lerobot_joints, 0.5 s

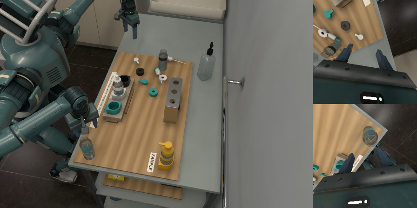R joints 133 67 -116 124 -64 92 100, 338 -264 163, -5 7 -100, -72 -70 -1, 65. L joints 131 71 -108 113 -69 104 -87, 369 332 204, 1 0 -100, -76 65 -1, 70. Torso joints 261. Base. Camera 681 -761 1004, -9 63 -78, 98 18 3
{"right_j1.pos": 133.1, "right_j2.pos": 67.0, "right_j3.pos": -115.5, "right_j4.pos": 123.8, "right_j5.pos": -64.2, "right_j6.pos": 92.2, "right_j7.pos": 99.7, "right_grip.pos": 59, "left_j1.pos": 131.3, "left_j2.pos": 71.0, "left_j3.pos": -107.8, "left_j4.pos": 113.3, "left_j5.pos": -69.4, "left_j6.pos": 104.0, "left_j7.pos": -87.3, "left_grip.pos": 64, "t1.pos": 261.4, "forward.pos": 0.0, "left.pos": 0.0, "turn_left.pos": 0.0}

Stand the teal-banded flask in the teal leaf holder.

{"right_j1.pos": 136.2, "right_j2.pos": 72.5, "right_j3.pos": -118.1, "right_j4.pos": 126.8, "right_j5.pos": -70.1, "right_j6.pos": 95.2, "right_j7.pos": 97.3, "right_grip.pos": 59, "left_j1.pos": 131.2, "left_j2.pos": 71.0, "left_j3.pos": -107.8, "left_j4.pos": 113.4, "left_j5.pos": -69.5, "left_j6.pos": 103.9, "left_j7.pos": -87.3, "left_grip.pos": 64, "t1.pos": 262.2, "forward.pos": 0.1, "left.pos": -0.1, "turn_left.pos": 0.0}
